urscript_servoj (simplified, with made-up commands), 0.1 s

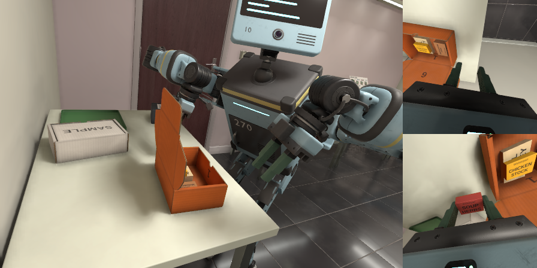R joints 143 29 -93 114 -88 98 -61, 479 -122 937, 24 -18 -95, 58 82 -1, 55. L joints 142 61 -87 105 102 -79 15, 554 269 1005, 35 -30 -89, 55 83 -7, 38. Torso joints 301. Base. Camera 1001 445 1253, -71 -59 -38, -68 72 16
right: servoj([2.4929, 0.5072, -1.6290, 1.9936, -1.5274, 1.7085, -1.0685])
right: rq_move(127)
left: servoj([2.4847, 1.0564, -1.5138, 1.8384, 1.7717, -1.3755, 0.2567])
left: rq_move(168)
set_torso([0.301])
set_base([0.000, 0.000, 0.0000])

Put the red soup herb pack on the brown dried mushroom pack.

right: servoj([2.4779, 0.3634, -1.6279, 1.8317, -1.5444, 1.6935, -1.1188])
right: rq_move(133)
left: servoj([2.4854, 1.0569, -1.5129, 1.8380, 1.7727, -1.3756, 0.2560])
set_base([0.000, 0.000, 0.0005])
